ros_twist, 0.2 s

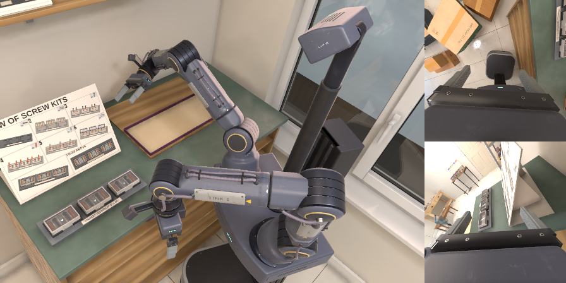R 410 -555 216, 73 57 -37, 35 -79 -51, 110. L 429 117 318, 0 0 -100, 0 -100 0, 110. Base. Camera 574 553 1135, -33 -62 -71, -93 34 13

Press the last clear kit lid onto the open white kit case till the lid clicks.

finished: true
